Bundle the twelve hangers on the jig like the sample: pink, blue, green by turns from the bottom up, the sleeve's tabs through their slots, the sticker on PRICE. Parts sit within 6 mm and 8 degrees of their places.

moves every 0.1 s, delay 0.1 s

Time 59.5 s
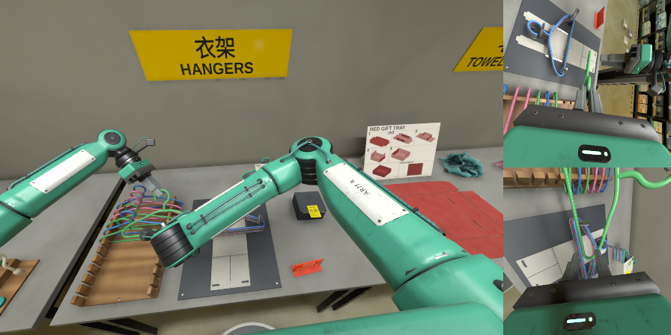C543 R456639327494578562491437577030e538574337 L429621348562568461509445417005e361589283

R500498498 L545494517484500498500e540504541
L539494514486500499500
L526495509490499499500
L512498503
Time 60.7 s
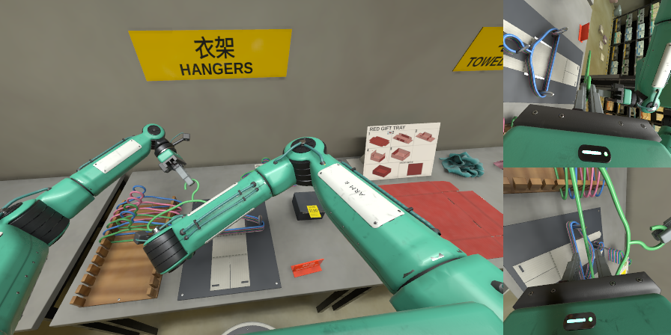C543 R453640328494576565491435575030e535575336 L450618357564553444507424436005e379593301

R500506506
hold
R501500499
R501499499500500501470
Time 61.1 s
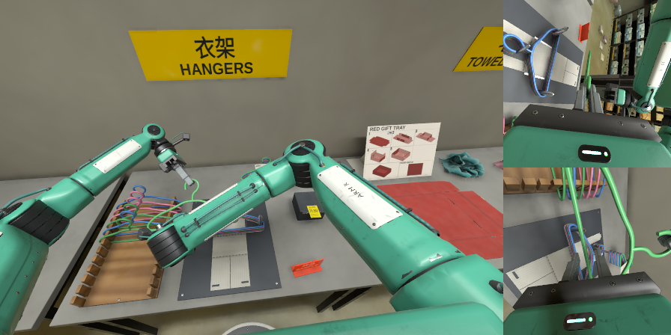C543 R452643332494576565491435575030e536576335 L450618357564553444507424436005e379592301

hold
R501499499
hold
L501499498500501500516
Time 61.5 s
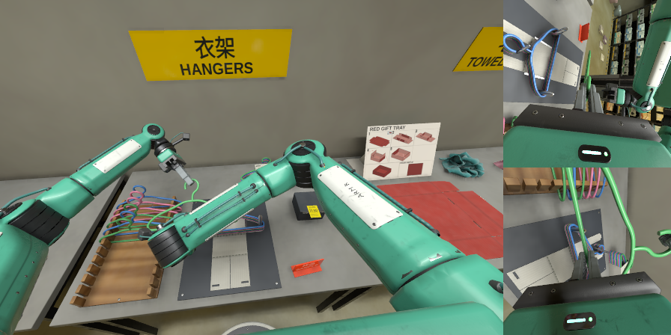C543 R452643332493576565491435576006e536576335 L450618357564553444507424436005e379592301

hold
hold
L502499499
R502500499 L500498500
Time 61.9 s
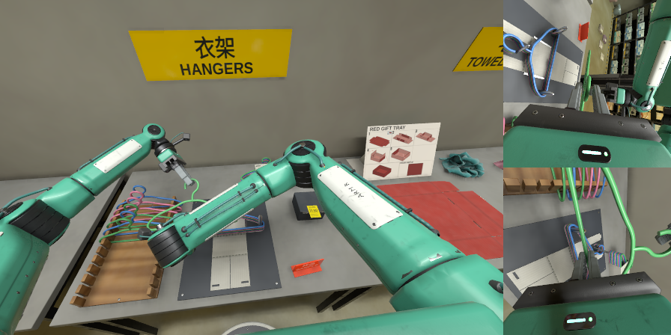C543 R452643332493576565491435575006e536576335 L450618357563553444506424436021e379592301

R505505497498500499500 L490492507
R509510496495500499500 L478487512502500501500
R513510501491500499500 L464492510508499501500
R516509507488500499500 L453500503514500502500
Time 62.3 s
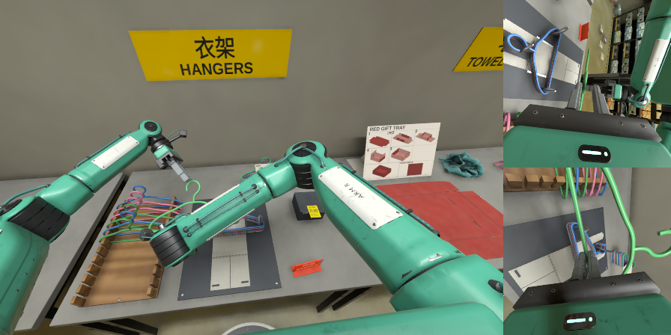C543 R454645331494578562491438578006e537578336 L445616360563554444507424435021e379590302

R517508510487500499500 L448506497518500502500e470491476
R517507510487500499500 L450510494519500502500e469493472
R518507510487501499500e525500504 L450511492519500502500e470495469
R518507510487501499500 L451511492519501503500
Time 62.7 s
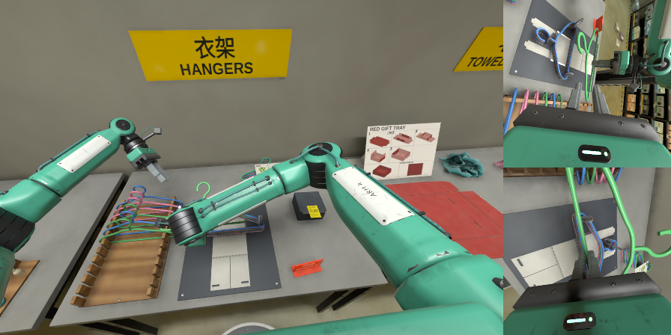C543 R460649335495588547490453588006e549579338 L424618360562567459509442419021e367587292

R518507511487500499500 L450511493519500503500
R518508510487500499500 L450511494519500502500
R518508510488500498500 L450511493519500502500
R517507510488500498500 L450511493519500503500
